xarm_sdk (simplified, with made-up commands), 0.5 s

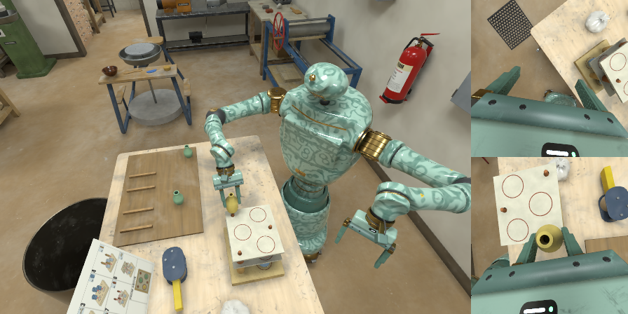R 585 -54 1016, 24 43 -87, 86 -51 -1, 47. L 477 382 1082, 35 2 -94, 9 -100 1, 110. Base. Camera 950 353 1828, -49 -50 -72, -70 71 -3
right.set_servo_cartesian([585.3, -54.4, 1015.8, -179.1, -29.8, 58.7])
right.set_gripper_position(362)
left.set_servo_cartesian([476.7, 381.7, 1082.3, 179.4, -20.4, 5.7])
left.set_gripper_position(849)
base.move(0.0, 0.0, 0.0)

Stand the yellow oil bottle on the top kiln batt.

right.set_servo_cartesian([597.1, 73.0, 1016.9, -179.2, -30.2, 58.7])
right.set_gripper_position(317)
left.set_servo_cartesian([476.5, 381.7, 1082.2, 179.3, -20.4, 5.7])
base.move(0.2, 0.0, 0.0)
